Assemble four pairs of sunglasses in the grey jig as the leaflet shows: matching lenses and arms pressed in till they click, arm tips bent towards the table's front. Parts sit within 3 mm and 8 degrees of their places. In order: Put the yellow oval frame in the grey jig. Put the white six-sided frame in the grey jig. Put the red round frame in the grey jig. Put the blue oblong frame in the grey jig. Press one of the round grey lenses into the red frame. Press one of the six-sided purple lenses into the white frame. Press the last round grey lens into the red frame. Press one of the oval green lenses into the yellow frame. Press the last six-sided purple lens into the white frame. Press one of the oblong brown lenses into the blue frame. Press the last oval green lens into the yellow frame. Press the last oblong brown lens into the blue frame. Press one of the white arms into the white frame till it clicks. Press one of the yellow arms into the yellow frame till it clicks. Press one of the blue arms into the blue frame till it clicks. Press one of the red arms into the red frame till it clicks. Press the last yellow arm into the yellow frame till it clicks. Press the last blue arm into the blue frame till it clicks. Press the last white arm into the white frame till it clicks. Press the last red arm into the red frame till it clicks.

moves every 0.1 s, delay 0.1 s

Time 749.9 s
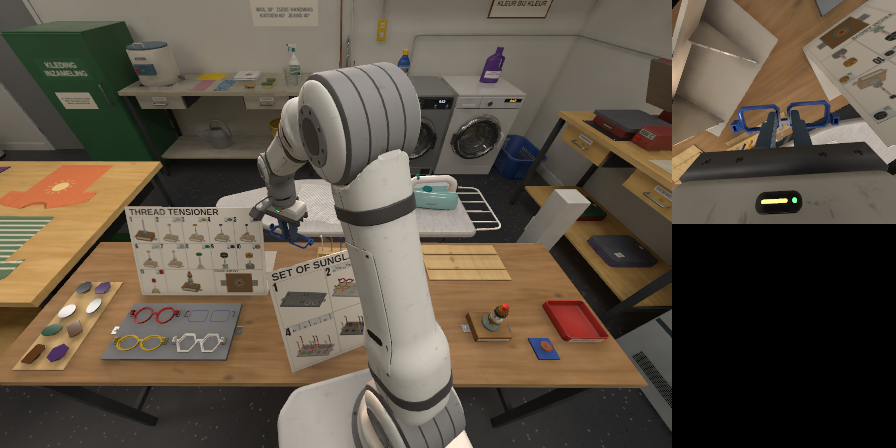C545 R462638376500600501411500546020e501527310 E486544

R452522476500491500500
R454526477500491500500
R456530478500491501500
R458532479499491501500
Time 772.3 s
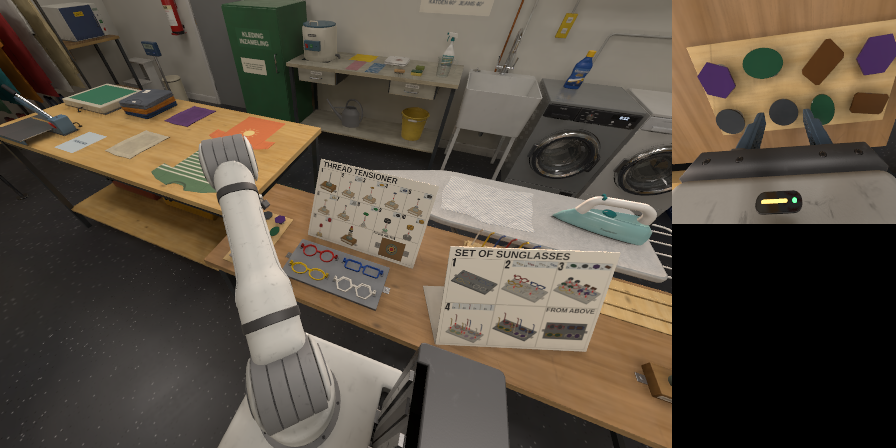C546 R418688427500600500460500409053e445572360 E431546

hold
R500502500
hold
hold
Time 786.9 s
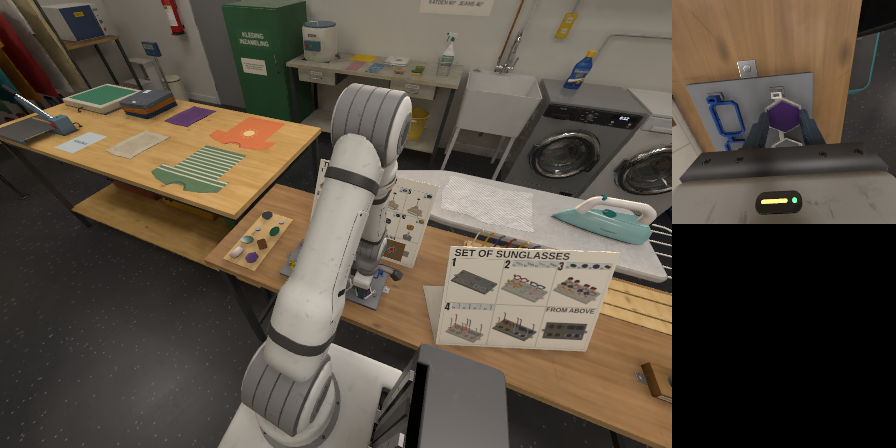C546 R520690358500600500460500408042e510542337 E431546

hold
R500501500500500500510
R500500500500500500506
R500497500
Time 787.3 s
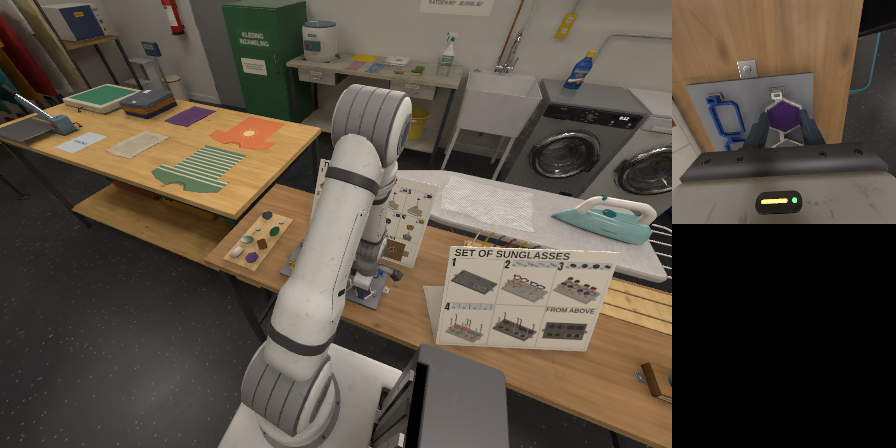C546 R520691358500600500460500408046e510542337 E431546

R499494500
R499494500
hold
hold
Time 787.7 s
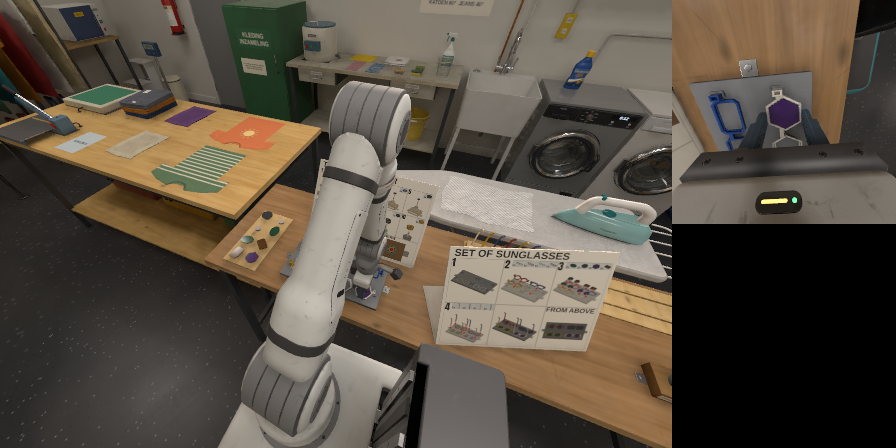C546 R520689358500600500460500408048e509541336 E431546

hold
hold
hold
R500500500500500500471
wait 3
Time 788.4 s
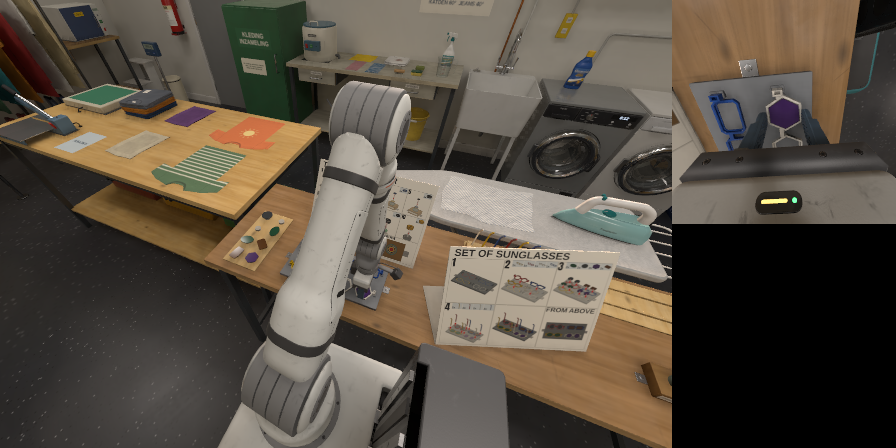C546 R520689358500600500460500408046e509540336 E431546

hold
hold
hold
hold
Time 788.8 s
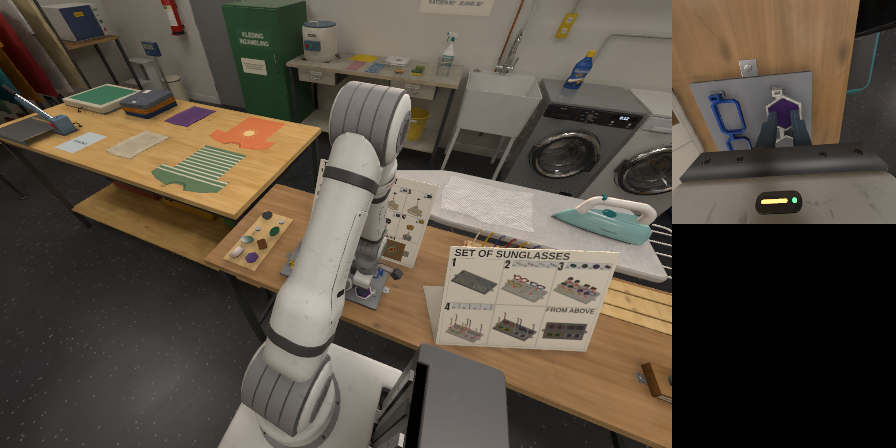C546 R520689358500600500460500408019e509540336 E431546

R500502500
R500504500
R500507500
R500509500
R500509500
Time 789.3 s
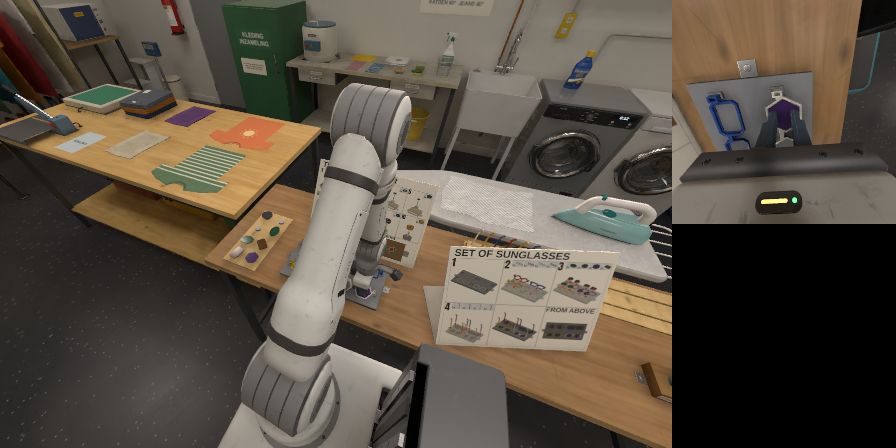C546 R520690358500600500460500408019e510542337 E431546

R500511500
R500512500
hold
hold
R500501500499500500534
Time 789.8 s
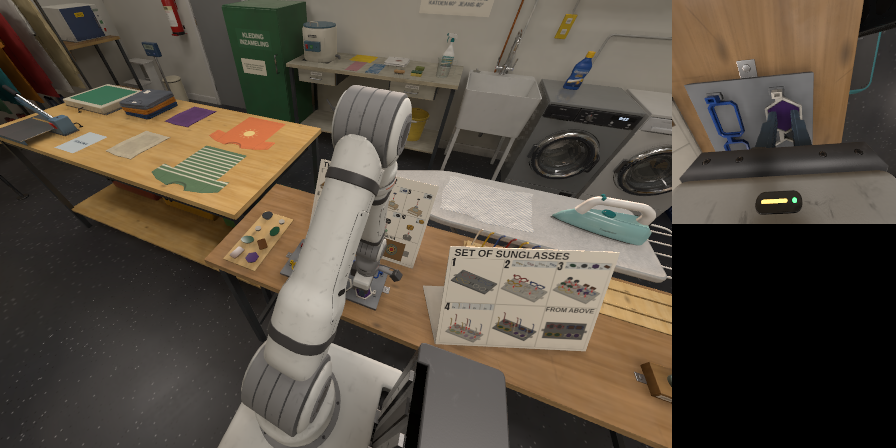C546 R520691358500600501460501408019e510542338 E431546

R499489502
R490476510500500500500
R480469518
R469478528
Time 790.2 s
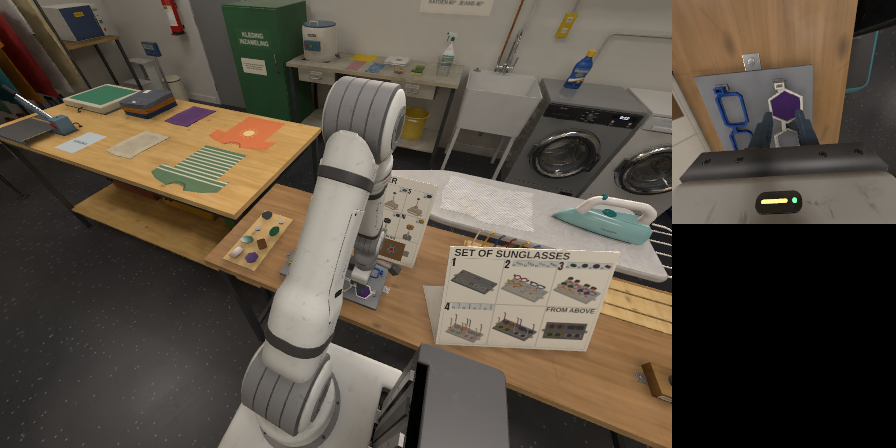C546 R518684360500600500460500408036e507539335 E431546

R464490535
R461497538
R460500538
R459501537
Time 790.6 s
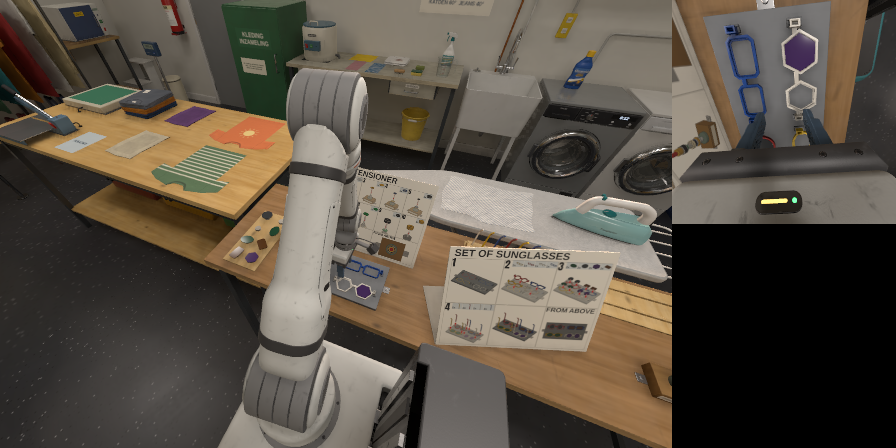C546 R503680374501600500460500408053e495537336 E431546

R460501538
R460501538
R460501537
R460501537
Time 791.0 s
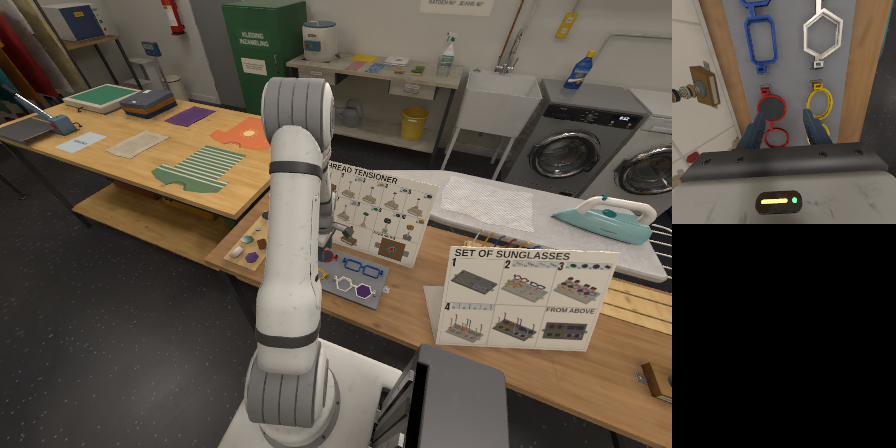C546 R486681390501600500460500408053e484541343 E431546

R460500538
R460501538
R460501538
R461501537
